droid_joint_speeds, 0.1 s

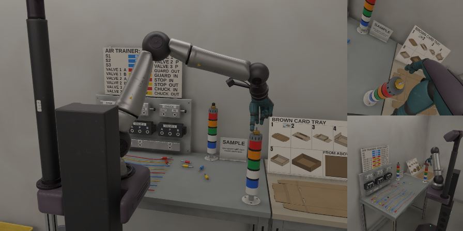R joints 42 29 -39 82 56 64 -79, 352 -466 338, 0 1 -100, 96 -28 0, 96, tips 15 -12 123, 23 105 124, 6 106 125, -10 40 66, -21 39 59. Torso joints 762. Base. Camera -801 -381 641, 95 20 -24, 21 -98 1

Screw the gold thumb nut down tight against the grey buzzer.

[0.09, 0.06, 0.06, -0.09, 0.02, 0.13, -0.14, 0.00, 0.000, 0.055, 0.004, 0.005, -0.065, 0.009, 0.000, -0.074, 0.001, 0.000, 0.000, 0.000, 0.000, 0.000, 0.000, 0.000, 0.000, 0.000, 0.00]
